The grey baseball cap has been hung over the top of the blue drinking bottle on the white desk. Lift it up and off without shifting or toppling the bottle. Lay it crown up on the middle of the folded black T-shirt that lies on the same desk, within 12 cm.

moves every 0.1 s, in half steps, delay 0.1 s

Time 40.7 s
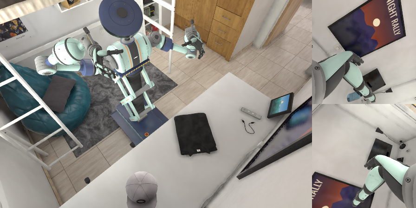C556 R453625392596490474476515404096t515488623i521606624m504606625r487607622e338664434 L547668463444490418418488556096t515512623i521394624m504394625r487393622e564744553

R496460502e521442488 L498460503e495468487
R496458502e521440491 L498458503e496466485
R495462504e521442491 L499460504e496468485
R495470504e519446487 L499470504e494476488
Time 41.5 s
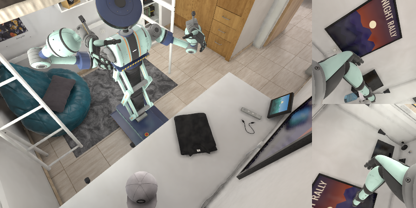C556 R453615392596490474476515404096t515488623i521606624m504606625r487607622e337653433 L547657463444490418418488557096t515512623i521394624m504394625r487393622e563733554

R496496502
hold
Rt500499500i500502500
Rt500493497i500508496m500504498r500502499
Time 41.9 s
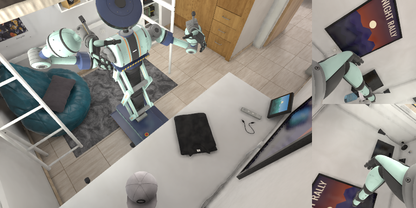C556 R453615392596490474476515404096t515488623i521606624m504606625r487607622e337653433 L547657463444490418418488557096t515512623i521394624m504394625r487393622e563733554

Rt500485492i500515491m500513492r500509495
Rt501480488i500521485m500520487r500517489
Rt498484488i500518487m500518486r500518487
Rt499490490i500512489m500512490r500511491
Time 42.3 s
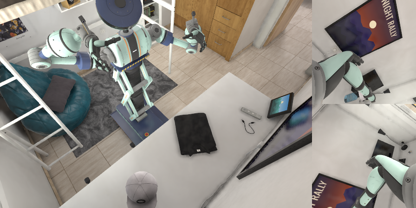C556 R453615392596490474476515404096t515468612i521625612m504625613r487622612e337653433 L547657463444490418418488557096t515512623i521394624m504394625r487393622e563733554

Rt500496494i500505494r500508493
Rr500505496
Ri500500499
hold
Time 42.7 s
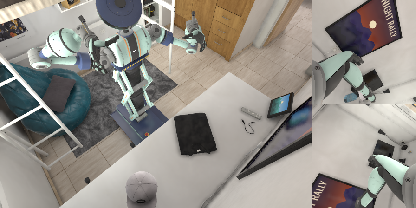C556 R453615392596490474476515404096t515464606i521630607m504631608r487631605e337653433 L547657463444490418418488557096t515512623i521394624m504394625r487393622e563733554

Re519468508
Re516462519
R494498505e516464516
R486512502499500504500e513488492
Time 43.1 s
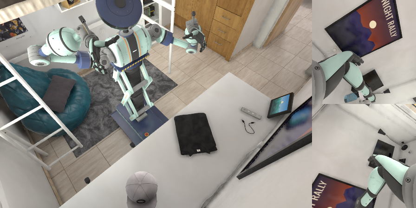C556 R453615392596490474476515404096t515464606i521630607m504631608r487631605e336651438 L547657463444490418418488557096t515512623i521394624m504394625r487393622e563733554

R476528496500498510500e508512474
R463544486498496516500
R455556481498496520500
R451568480499496526500
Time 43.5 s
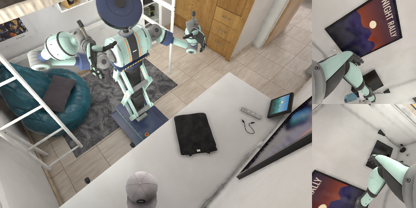C556 R447624389597501477477511403096t515464606i521630607m504631608r487631605e332662433 L547657463444490418418488557096t515512623i521394624m504394625r487393622e563733553

R447576478498496528500
R448580473496496529500e510592441
R453584467498494530500e531606429
R460584462498494530500
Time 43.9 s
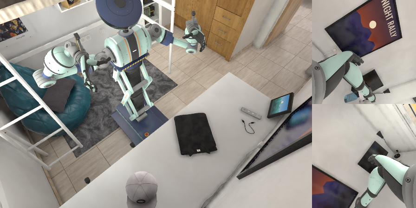C556 R439640384596519480479504402096t515464606i521630607m504631608r487631605e332681423 L547657463444489418418488557096t515512623i521394624m504394625r487393622e563733554

R467588460498494530500
R471586458497494532500
R477582457497494532500
R483580451497496532500
